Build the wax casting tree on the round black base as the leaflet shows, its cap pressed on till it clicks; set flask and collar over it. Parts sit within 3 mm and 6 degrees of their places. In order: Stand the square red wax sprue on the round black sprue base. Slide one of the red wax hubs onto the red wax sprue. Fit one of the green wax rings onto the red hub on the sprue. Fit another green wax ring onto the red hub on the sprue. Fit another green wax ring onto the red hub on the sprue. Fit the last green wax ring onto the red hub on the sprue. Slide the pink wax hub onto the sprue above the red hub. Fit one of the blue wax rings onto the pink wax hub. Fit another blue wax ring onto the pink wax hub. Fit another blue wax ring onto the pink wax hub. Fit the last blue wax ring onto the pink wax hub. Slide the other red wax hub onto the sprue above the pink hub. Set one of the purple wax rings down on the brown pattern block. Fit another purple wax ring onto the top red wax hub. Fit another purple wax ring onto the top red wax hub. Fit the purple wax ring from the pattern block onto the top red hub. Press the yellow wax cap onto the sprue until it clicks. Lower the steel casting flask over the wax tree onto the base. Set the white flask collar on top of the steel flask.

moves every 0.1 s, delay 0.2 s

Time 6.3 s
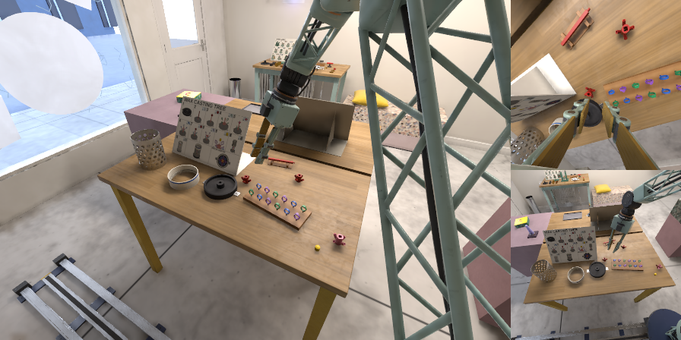C537 R505626441463593497533510406035e544484344

R542513550498524506500
R540514549499522506500
R532517542499518504500
R524521534500515503500
R511524522501510502500
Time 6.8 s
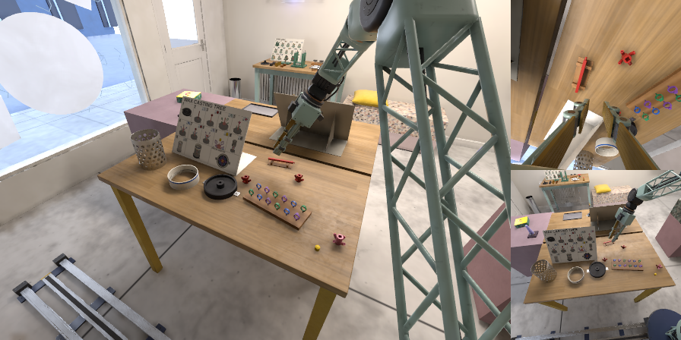C537 R528632468454588507488502401035e561499359

R503523512502506501500
R497519506502504500500
R497513501
R497508500
R498506500
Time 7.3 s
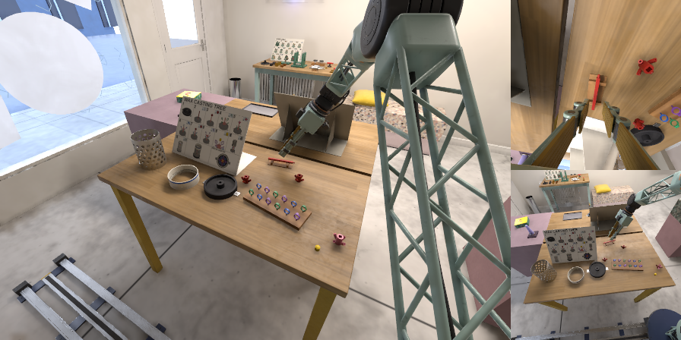C537 R535644479451586513472499404035e566510367

hold
R499501500
hold
hold
hold
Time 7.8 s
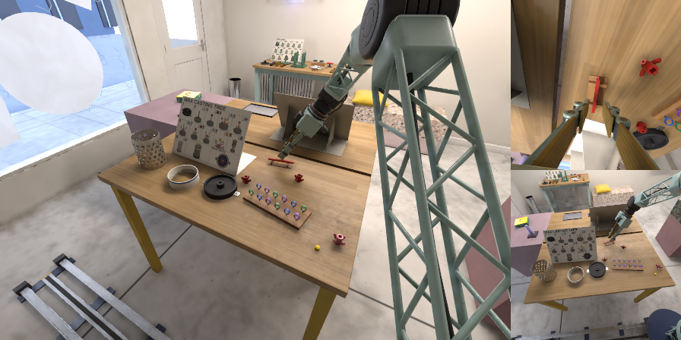C537 R534646479452587514471500404035e565510367

R500508502
R499516503
R499519503
R499515501
R500511500
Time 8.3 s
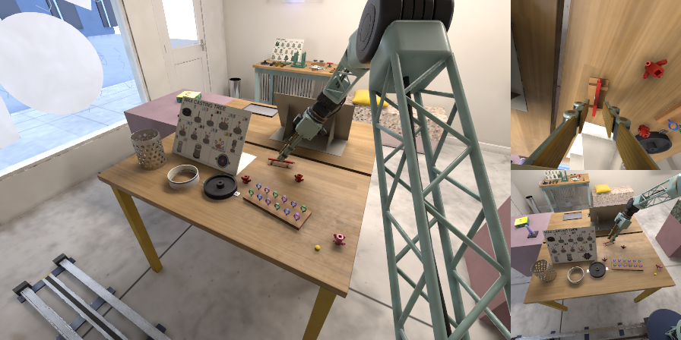C537 R534651479452587514471500404035e565512369

R500509500
R500504500
hold
R500500500
R500500500500500500465
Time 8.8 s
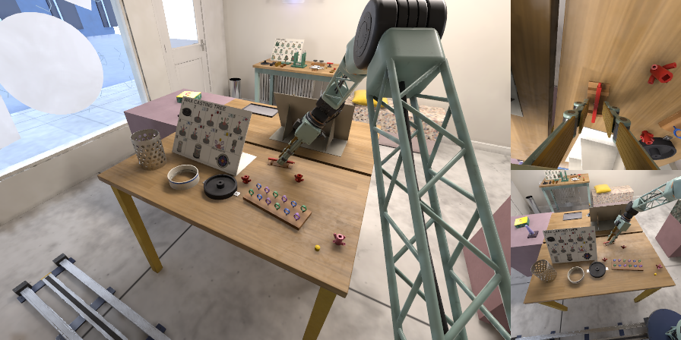C537 R534656480452587514471500404035e565515371

hold
hold
hold
hold
hold
hold
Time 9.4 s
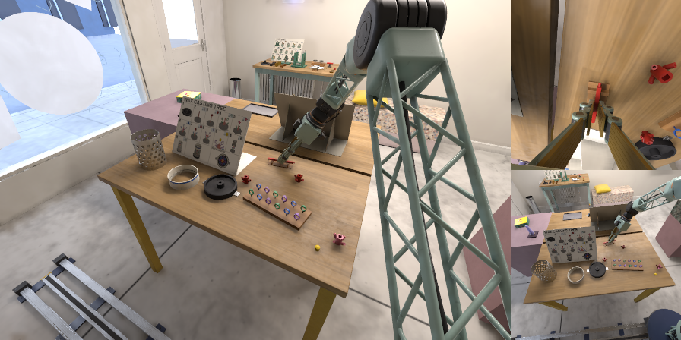C537 R534656480452587514471500404009e565515371

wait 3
R500490500
R499480499501499498500
R493472495503496493500
R485471491505492487500
R474474484506488481500
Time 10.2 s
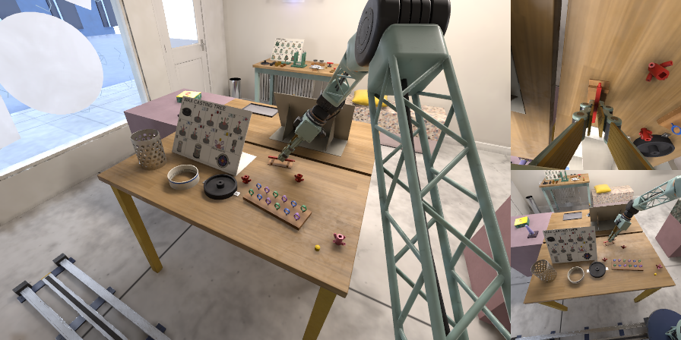C537 R534651480452587515472501404009e565513369

R467479479508485477500
R464484478509484475500
R465484478509484474500
R466486480509485475500
R467487481508486477500
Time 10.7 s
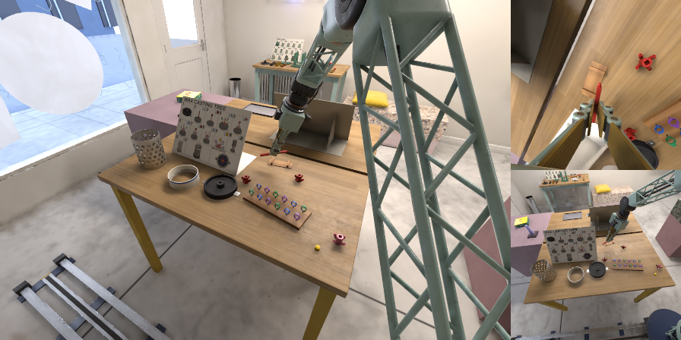C537 R520639471477595520497520402009e546495355

R469489482508487479500
R470490482507488480500
R470491482507488480500
R470491482507488480500
R470492482508488481500
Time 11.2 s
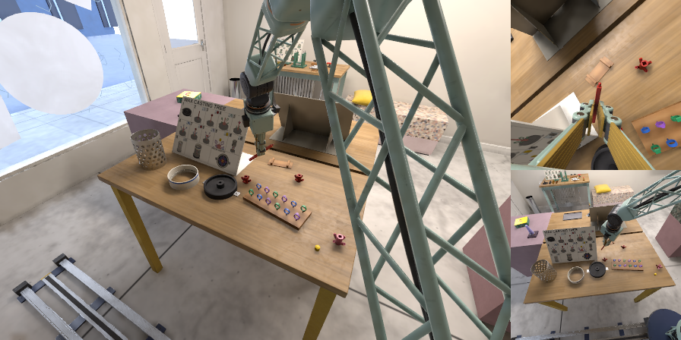C537 R504633461508594534532530410009e524485341

R468493480508488481500
R466493477508487480500
R464494476509486479500
R460494472510485477500
R456495468510485476500
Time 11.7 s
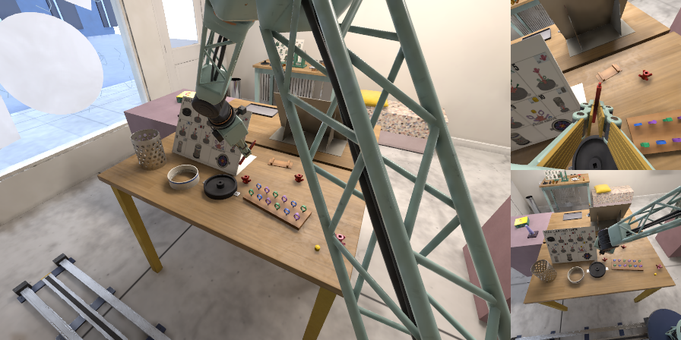C537 R487629450528582550561525425009e505482329

R456499467510486477500
R460505469509487479500
R470513477507490484500
R482518485505494490500
R492520493502497495500
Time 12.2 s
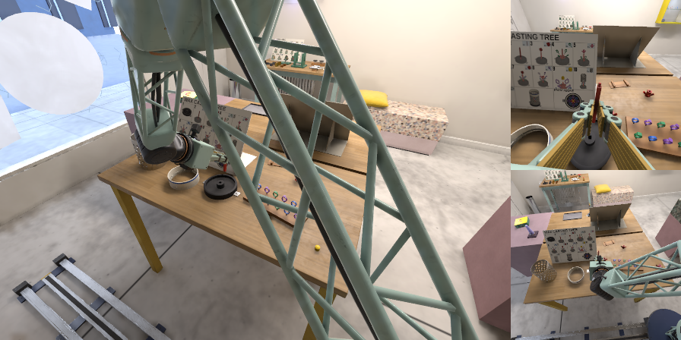C537 R466627434539557572586507449009e481486319

R496515497
R500510500
R501506500499500500500
hold
R500501500
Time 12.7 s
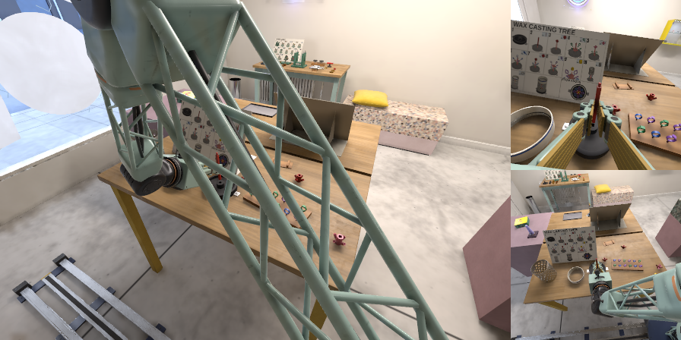C537 R461635430540550577589500454009e471493320

hold
hold
hold
R500503500500499500500
R499505500
R499506500500499501500
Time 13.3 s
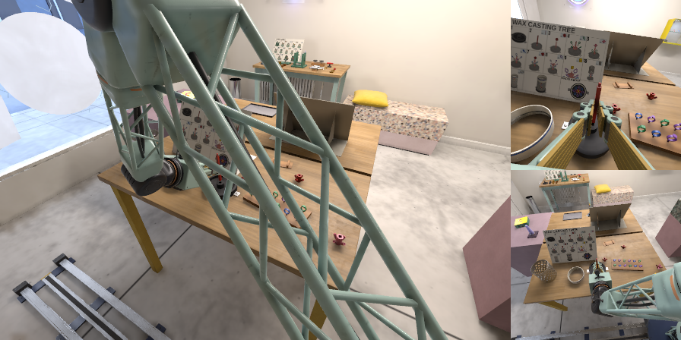C537 R461636430540550577589500454009e471494320

R500506499
R501505500
R500504500
R500503500
R499503500
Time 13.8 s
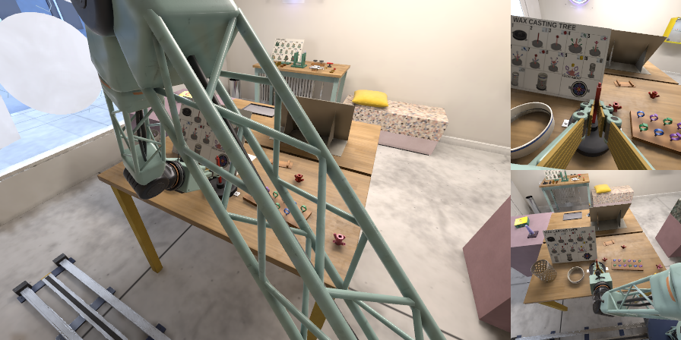C537 R461639430538550578590501455009e471495321

R500503500
R500503500499500500500
hold
hold
R500504500
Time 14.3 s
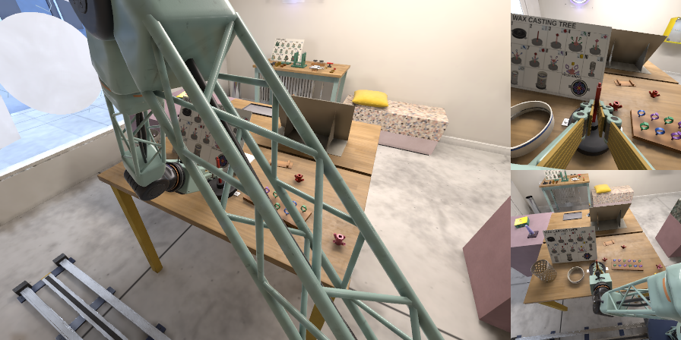C537 R460640430538550577589500455009e470496322

R500507500
R500509500
R500509500
R500507500
R500506500500500500521
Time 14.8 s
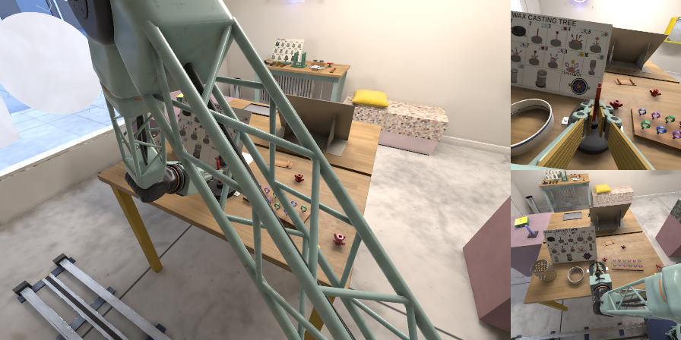C537 R460642430538550577590500455009e469497323

hold
hold
hold
R499499499
R497496494
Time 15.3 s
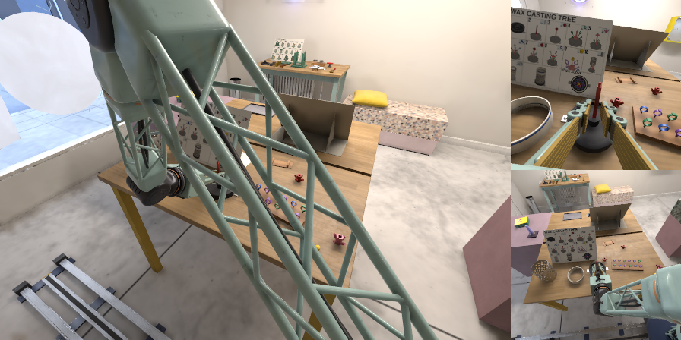C537 R460645430538550577589500455030e468499324

R494492487
R493487479499502502500
R496484477496504504500
R509487482492508508500
R524493490489511512506
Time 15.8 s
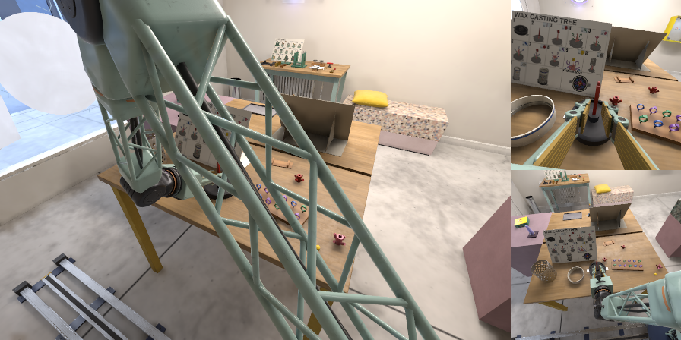C537 R459641425538551577589501455030e468495319

R533497498486514516500
R534496503483516518500
R529497511483516518500
R524497516485515517500
R521498519486514516500
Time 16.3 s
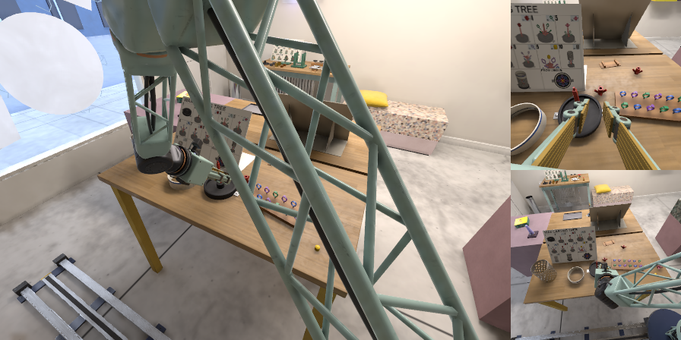C537 R470637420538573557577510437036e485483317

R519498521486513516500
R517498524486513516500
R517499526487513516500
R517500528487514516500
R518504528487514516500
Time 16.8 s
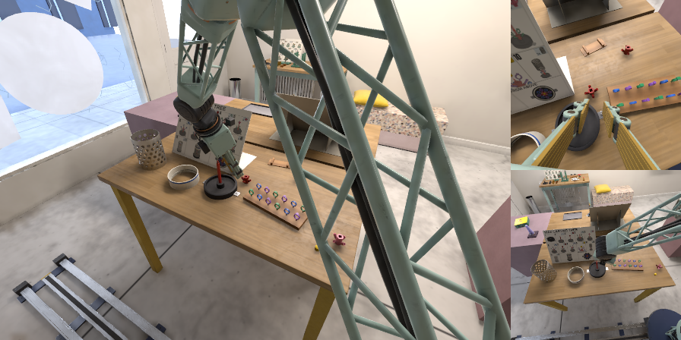C537 R481636430525593527554510417036e503481328

R518510528488512516500
R513516521491509512500
R508518512495505508500
R502517504498502504500
R502512502
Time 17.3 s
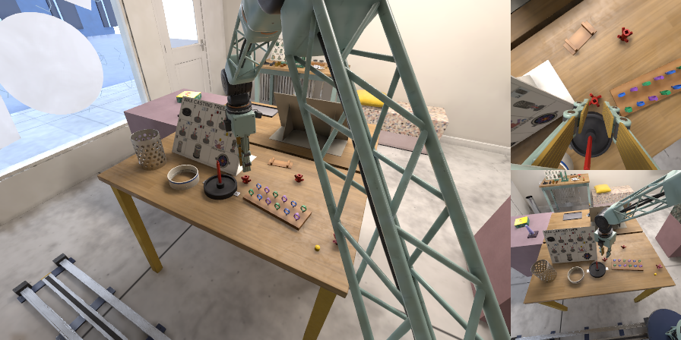C537 R489639443504600502532500405036e517492347

R500507500
R500505500
hold
R500501500
hold
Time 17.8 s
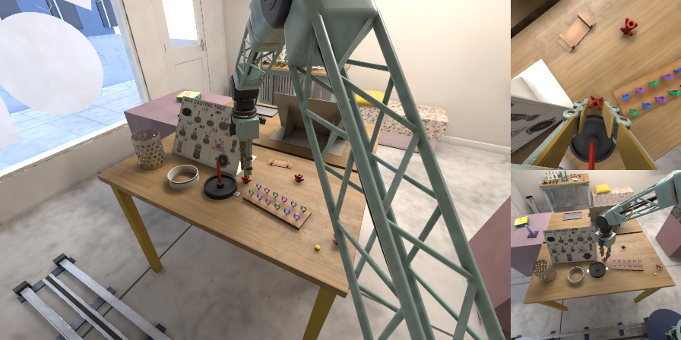C537 R490645445500600500530500405036e519496351

hold
hold
R499507500
R499513499500501500500
R499516499
R500512499
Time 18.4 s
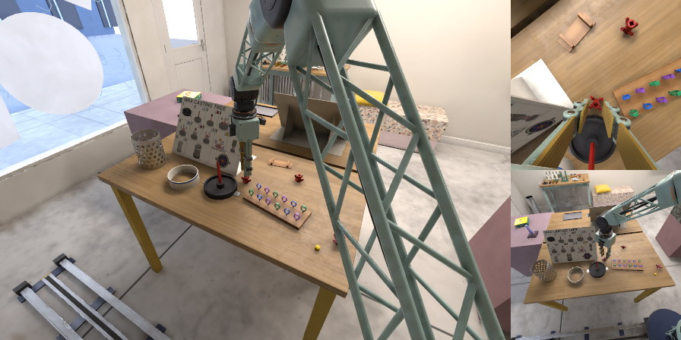C537 R490646445500600500530500405036e518496351

R500510500
R500508500
hold
hold
hold
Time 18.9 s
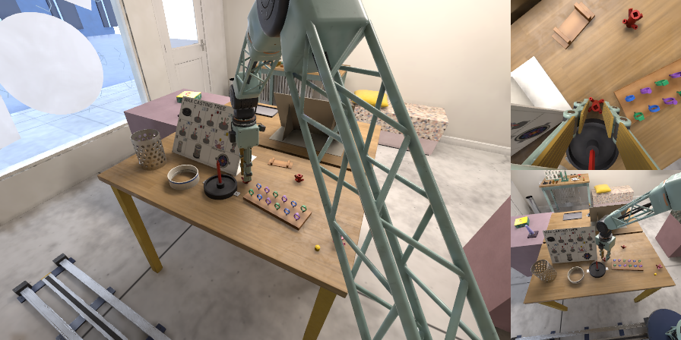C537 R490653445500600500530500404036e517499353

R500500500500500500464
hold
hold
hold
hold
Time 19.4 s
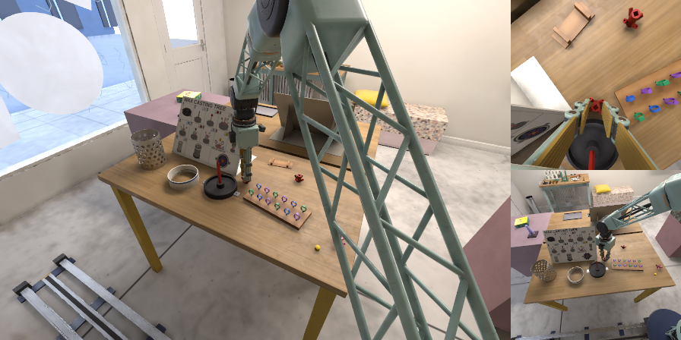C537 R490653444500600500530500404026e518499353

hold
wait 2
R500491500
R500481500
R496468498500499500500
R491461497
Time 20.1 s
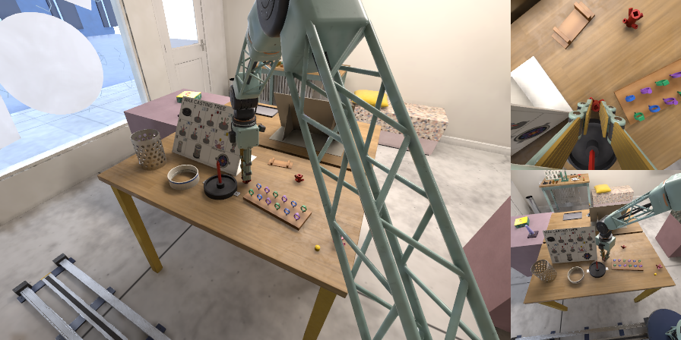C537 R490652444500600500530500404020e518498353

R483456493
R476456491499499500500
R469453489499498500500
R466452488499498500500
R468456489499498500500
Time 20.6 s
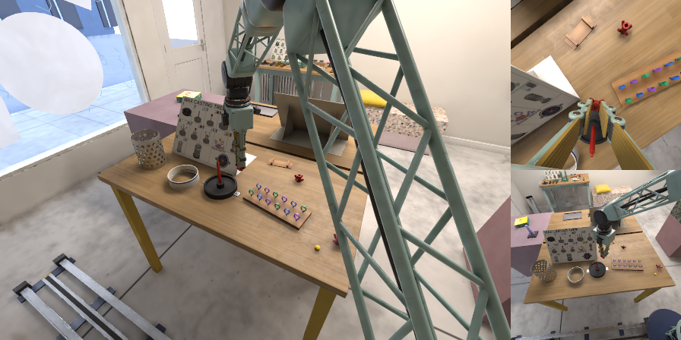C537 R483631442500600501531501405020e517489344

R473465490
R481481493
R488496496
R494506499
R498508500
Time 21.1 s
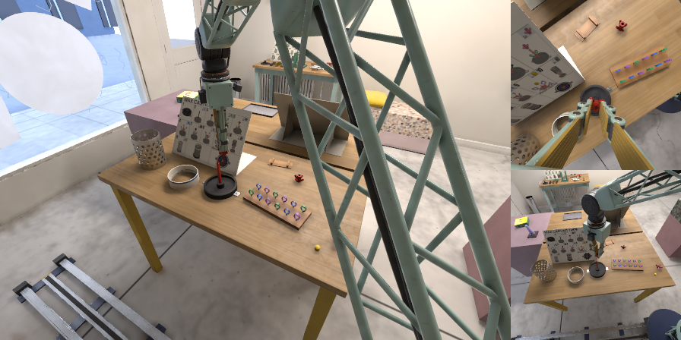C537 R468610436500600501533501406020e511483335

R500508500
R500506500
hold
R500500500
hold
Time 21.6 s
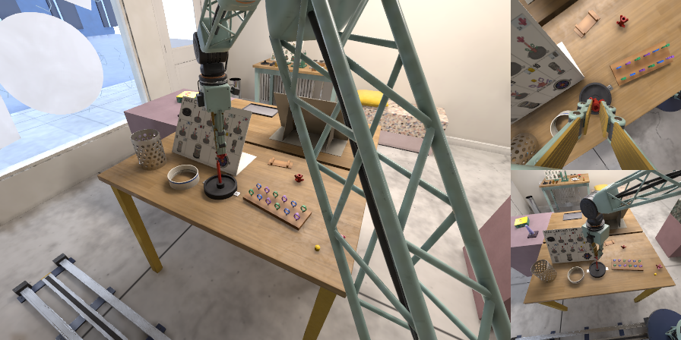C537 R466614436500600500533500406020e510485336

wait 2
R495501498
R490503496
R490506496
R493509497500499500500
R497508499
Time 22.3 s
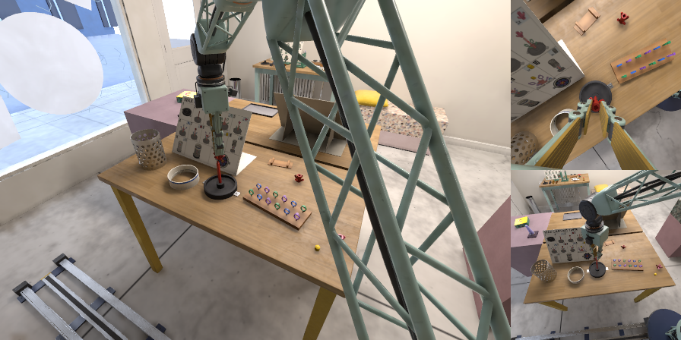C537 R464615435500600500533500406020e509485336

R499506500
R501504500
R501504499
R500504499
R500504500
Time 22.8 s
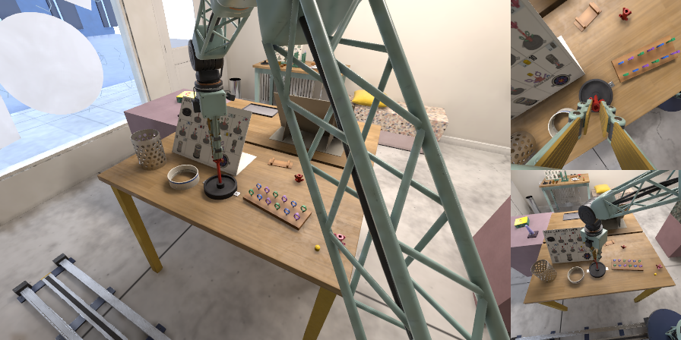C537 R463618434500600500534500406020e508486336

hold
hold
hold
R500508500
R500517500
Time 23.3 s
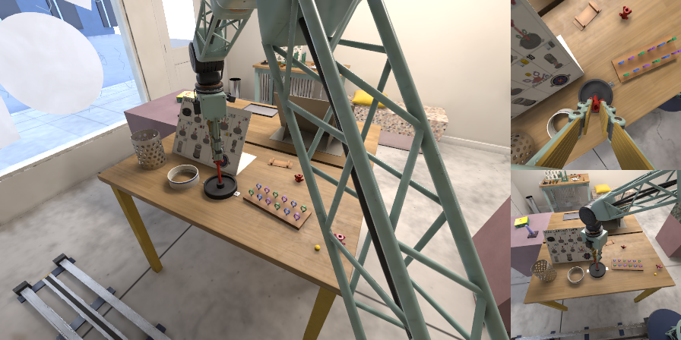C537 R463620434500600500534500406020e508486337

R499528501
R500534500
R500537500
R500533499
R500525500
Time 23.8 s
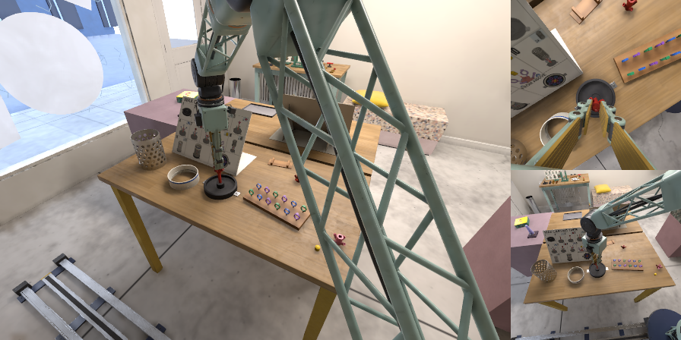C537 R463633434500600499534499406020e506490340

R500518500
R500512500
R500509500500500500511
hold
hold
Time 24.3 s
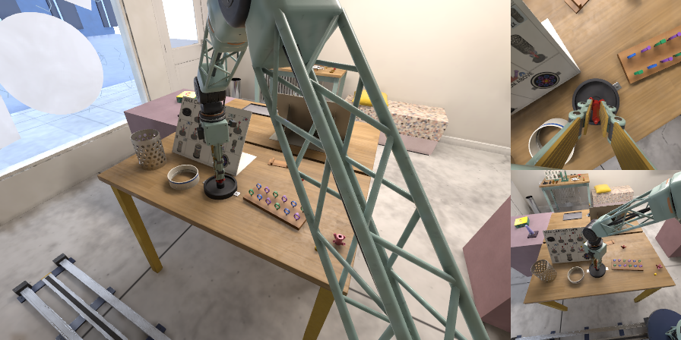C537 R462644434500600500534500406020e504495344

hold
R501499501
R505494502
R511488503
R520486505
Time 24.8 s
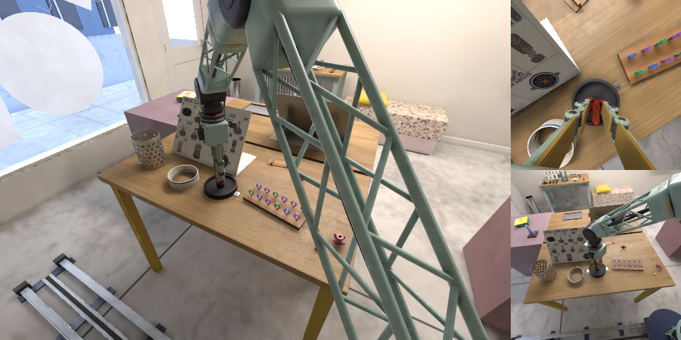C537 R463644434500600499534499406031e504495345

R528490505501499499500
R534493495502496497500
R535494480504493494496
R538495465507488490500
R539496455509485487500
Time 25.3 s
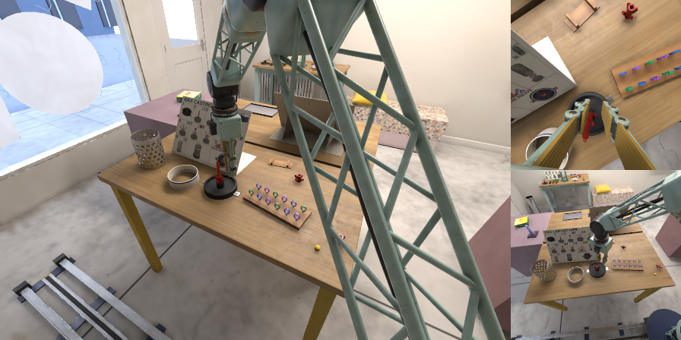C537 R476639434502600502538501407031e511490342

R537496453510484486500
R535497455509484485500
R533497457508485486500
R531498460507486487500
R530498462506487487500
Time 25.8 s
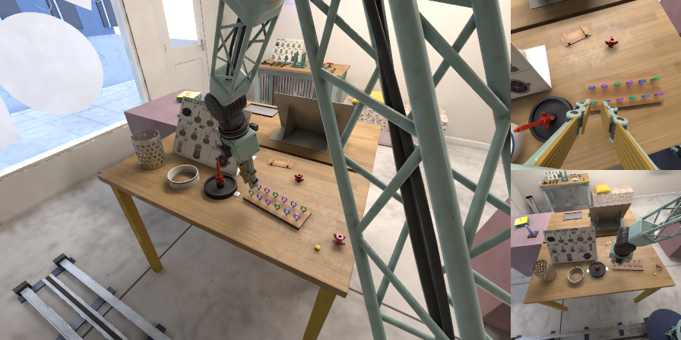C537 R497637412519596522563506422027e515473321

R530501464505489488500
R530502466504491490500
R524508479503494493500
R517514491501497495500
R510516500
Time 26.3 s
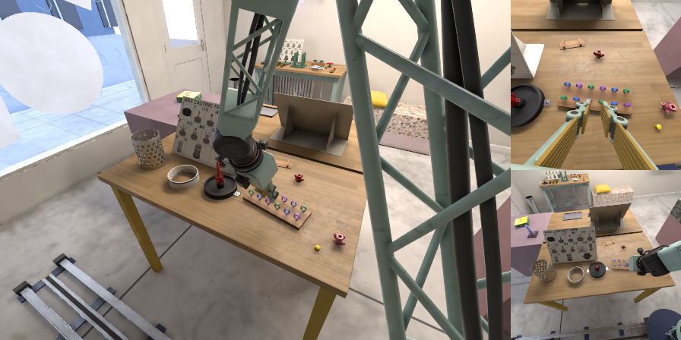C537 R513637393528588539579502438027e518463305

R506512503
R503507503
R502505502
R501503501500500500500
hold
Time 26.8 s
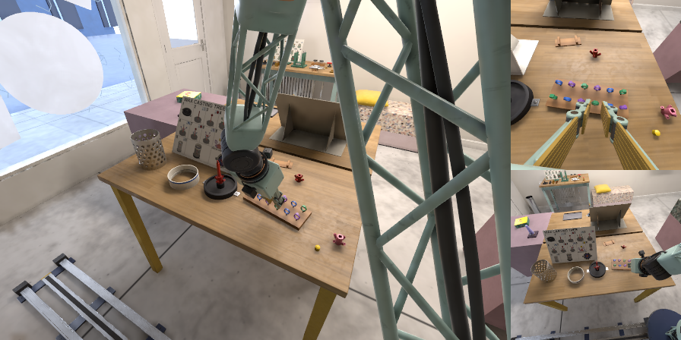C537 R517643393530587540580500439027e516466309

hold
hold
hold
R500494502499501501500
R502488504499502502500
R503481506497505504500
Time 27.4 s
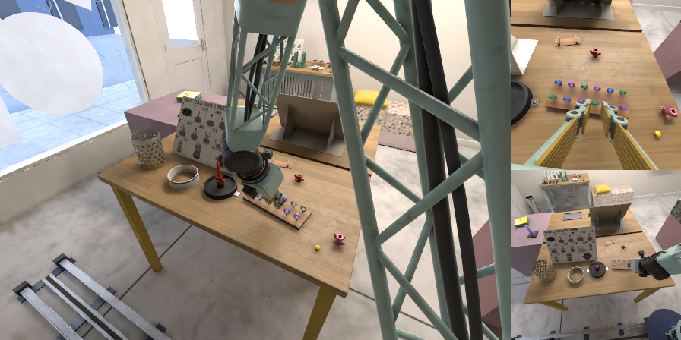C537 R517644393530587540580500439027e516466310

R503478508495508506540
R503477509494509507540
R504479510494510508540
R504478510493511509540
R505476510492513510540
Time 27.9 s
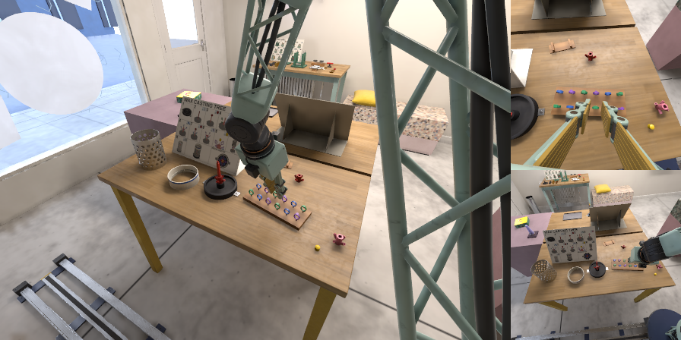C537 R519633397526592530571502430033e524462306

R505474511492514511540
R506469513490515513533
R508463515489518515500
R507463515490516513500
R505470512493510509500
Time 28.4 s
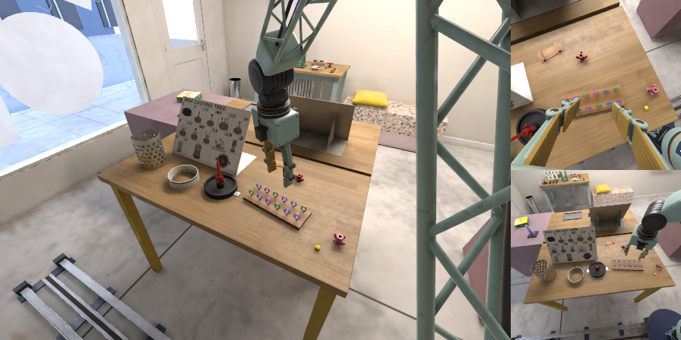C537 R521618403511599510550503414088e534460305

R503482508496505505500
R503495505
R502504502
R501506500
R501504500
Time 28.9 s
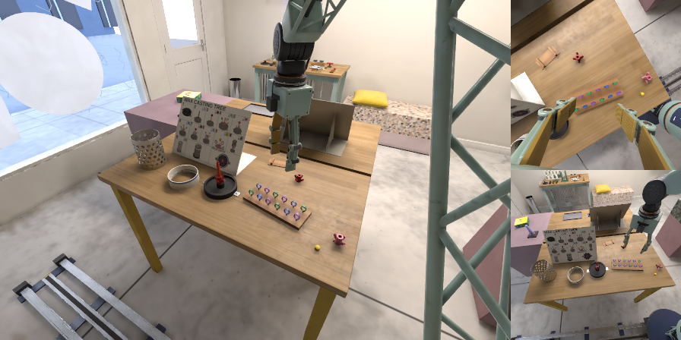C537 R523607408499600500538500407100e541461308

hold
hold
hold
hold
R497507495501499498500
R495516490503496496500
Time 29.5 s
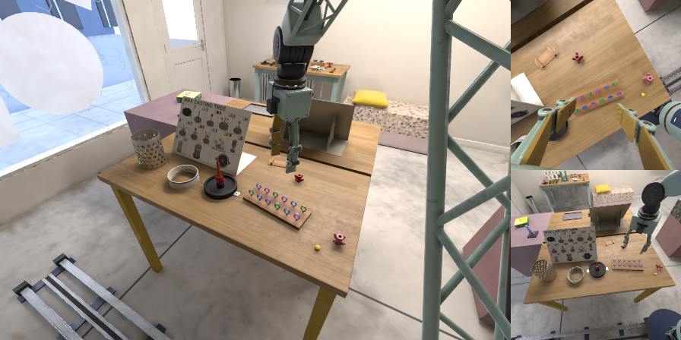C537 R523608408500600500538500407100e541462309

R492527484507490491500
R490533479510485487460
R488531479511483486460
R490526482510484486460
R491523484509486488500
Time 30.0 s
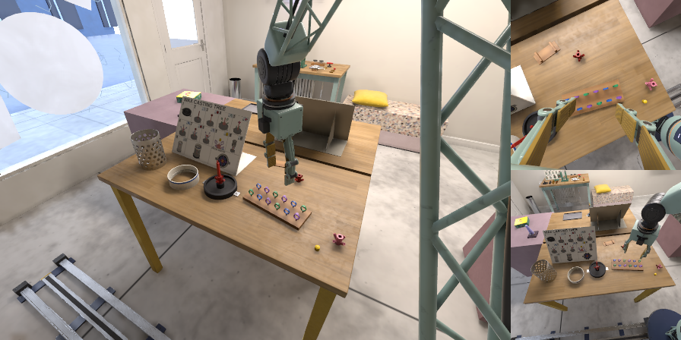C537 R520619402511599509550502413100e535461306

R492522486508488490460
R494521487507489490460
R495522489507489491467
R497523492506490492500
R500522497504493495500
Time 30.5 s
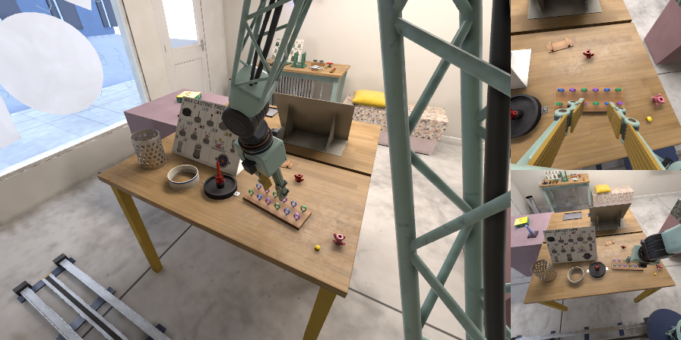C537 R516632394527592530571502429057e523461303

R501519501502496497500
R503515503
R503511504
R503507503500500500500
R502504502
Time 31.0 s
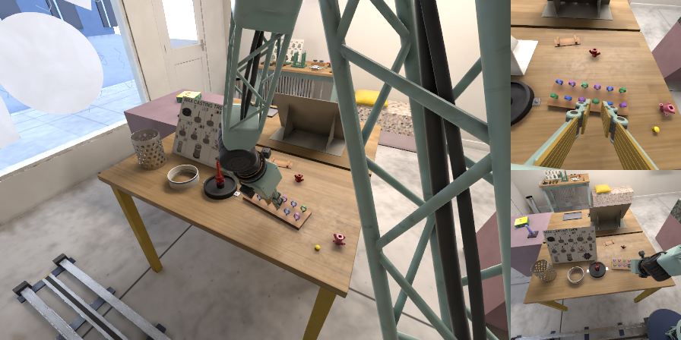C537 R516643392531587539579500438027e516466309

R501502501
hold
hold
hold
hold
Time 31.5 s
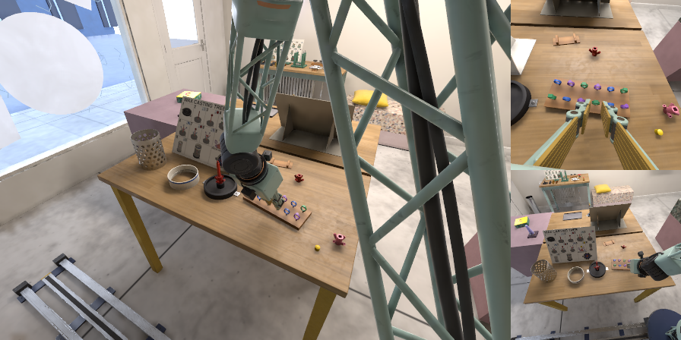C537 R517645393531587539579500438027e515467312

R503506503
R505513506
R505516508
R504513506
R503509505
R502506503
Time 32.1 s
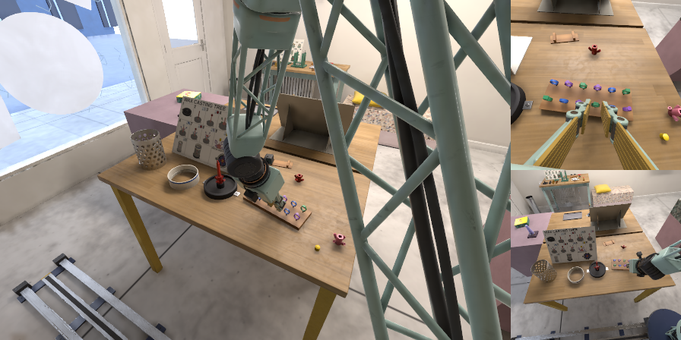C537 R519650396531587539578500438027e515470316

R501503501
hold
hold
R500500500500500500473
hold
hold
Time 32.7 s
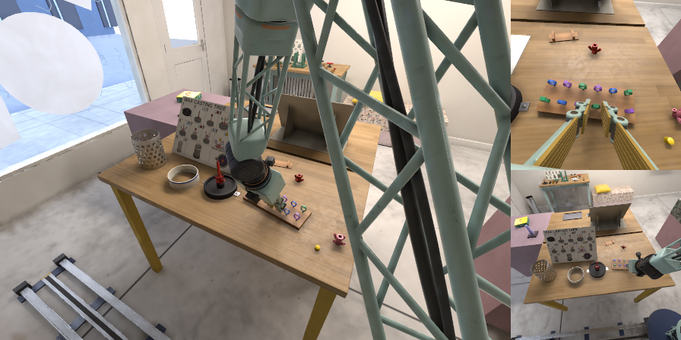C537 R519653397531587539579500438027e514472319

hold
hold
hold
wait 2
R500493500
R500485500
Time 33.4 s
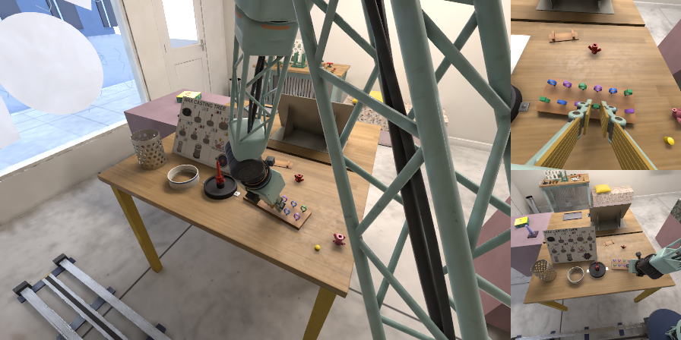C537 R519653397531587539579500438021e514472319

R500479500
R499476502500501501500
R495475505499507504500
R490478510498513507500
R484486515497516510500
